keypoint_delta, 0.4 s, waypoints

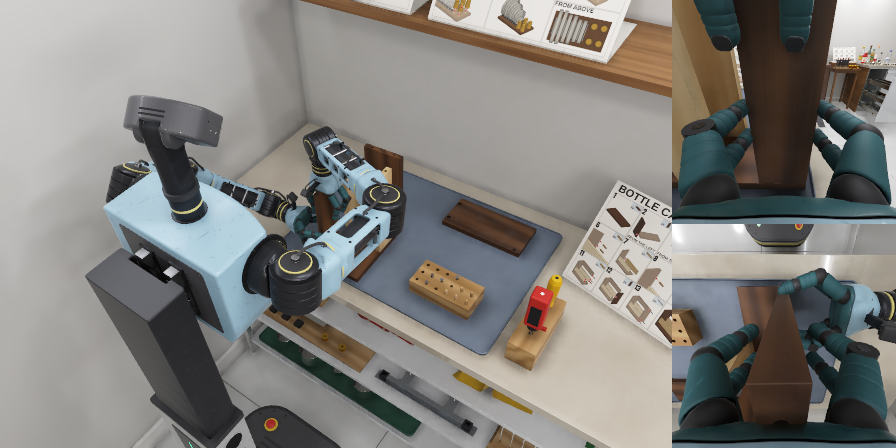R -105 1083 1150, 1 100 1, -81 0 59, 51, tips 18 -33 131, 19 33 132, -19 34 131, -19 -33 131. L -117 1167 1143, 82 -1 -57, -57 1 -82, 62, tips 18 38 130, 19 -41 131, -19 -41 131, -19 38 131. Base. Camera 1291, -6 71 71, 100 8 0

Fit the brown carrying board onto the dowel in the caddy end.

R501513500501500499501500499t500499499i500500500m500500500r500500501 L500508500509502512492503488t500462488i501557473m500557474r501445474 B500500500
